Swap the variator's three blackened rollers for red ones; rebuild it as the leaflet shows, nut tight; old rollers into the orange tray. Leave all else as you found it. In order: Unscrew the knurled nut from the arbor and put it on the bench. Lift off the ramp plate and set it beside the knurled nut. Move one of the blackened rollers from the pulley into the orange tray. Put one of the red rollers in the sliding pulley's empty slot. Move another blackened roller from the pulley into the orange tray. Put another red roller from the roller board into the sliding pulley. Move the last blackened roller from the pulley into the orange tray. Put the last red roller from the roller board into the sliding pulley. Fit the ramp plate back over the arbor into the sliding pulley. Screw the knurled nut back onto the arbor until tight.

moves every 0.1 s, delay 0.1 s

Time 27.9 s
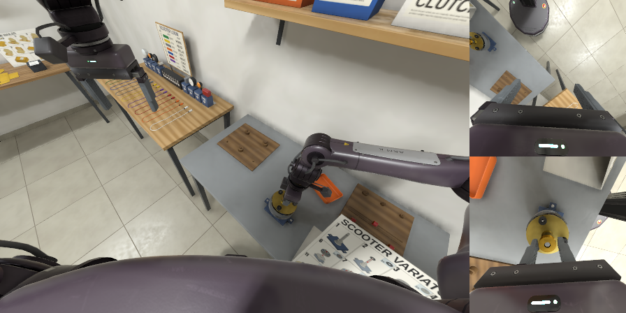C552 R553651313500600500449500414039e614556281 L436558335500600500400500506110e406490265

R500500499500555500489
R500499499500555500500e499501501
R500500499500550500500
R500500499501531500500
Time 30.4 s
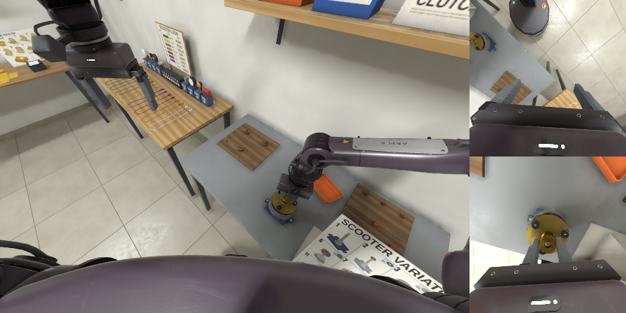C552 R553650313499600500596501474032e612546284 L436558335500600500400500506110e406489264

R500500497500446499500e495490505
R500500497500446499500
R500500497499446499500e496498504
R500500498499445499500
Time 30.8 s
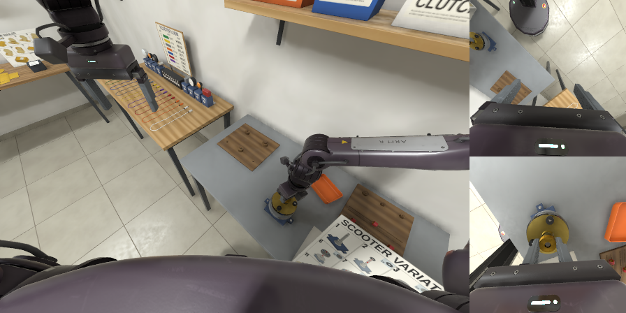C552 R553651313500600500584500554032e610543285 L436558335500600500400500506110e406490264

R501500498500445500500
R501500498500446500500e499501501
R501500498500446500500e500505500
R501500498500446500510
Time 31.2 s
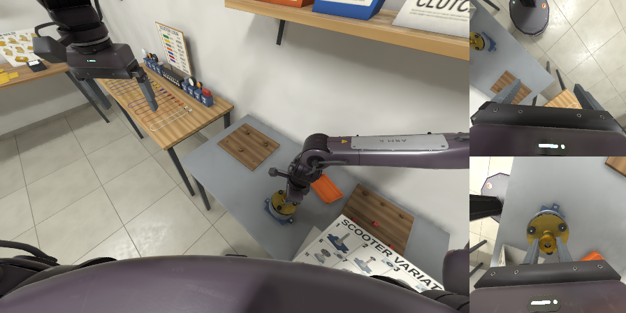C552 R553650313500600500517500599032e610543285 L436558335500600500400500506110e406490264

R501500498500446500507
R501500498500449500500
R501500498500468499500
hold
